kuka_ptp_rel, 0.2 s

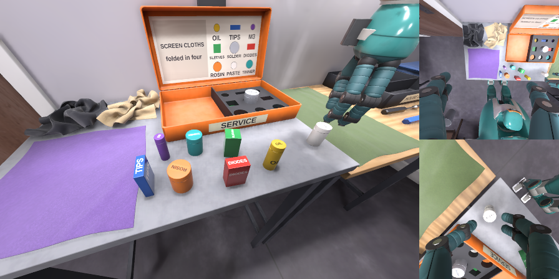R joints 93 88 -100 124 -89 65 93, 359 -321 90, 1 0 -100, -76 65 0, 42, tips 0 -30 146, 12 29 147, -12 29 147. L joints 126 49 -75 61 -66 115 -44, 483 148 470, 0 0 -100, 0 -100 0, 126, tips 0 75 145, 12 -74 147, -12 -74 147. Torso joints 484. Base. Head -15 42. Camera 189 -22 227, 72 -19 -67, -26 -97 0

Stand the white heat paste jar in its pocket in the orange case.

R: PTP_REL {A1 -1.81, A2 -1.22, A3 -0.49, A4 -0.48, A5 -1.93, A6 -1.64, A7 0.92}
R: GRIP(41.7)
L: PTP_REL {A1 0.02, A2 0.02, A3 0.01, A4 0.05, A5 0.01, A6 0.00, A7 0.04}
